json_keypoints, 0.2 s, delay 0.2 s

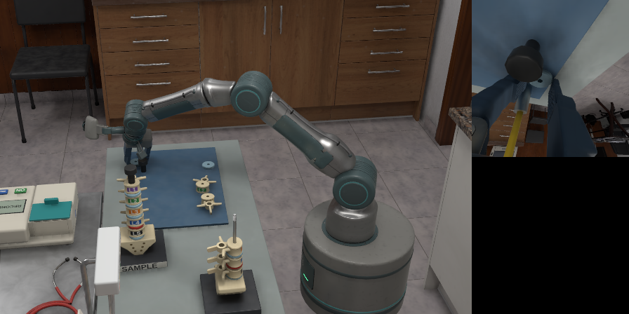R 701 -356 877, 16 -43 -89, 99 13 11, 40. Base. Camera 614 1538 2044, -12 -84 -53, -99 14 0
{"arm": {"points": [682.5, -304.4, 983.3, 671.7, -359.8, 873.1, 731.2, -352.1, 880.0]}, "base": [0.0, 0.0, 0.000]}

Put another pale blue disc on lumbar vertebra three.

{"arm": {"points": [682.4, -302.9, 1002.3, 676.2, -357.7, 892.8, 726.2, -351.3, 898.5]}, "base": [0.0, -0.2, 0.000]}
